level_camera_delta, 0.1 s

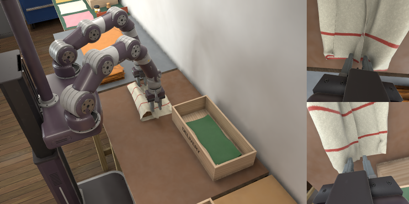R -51 1065 1154, 0 100 0, 95 0 31, 31. L -138 1098 1417, -1 100 0, -95 -1 -30, 31. Base. Camera 1923, -4 66 75, 100 6 0

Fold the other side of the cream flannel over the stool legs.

R509510503500500500504 L505498502501500500503 B500500500
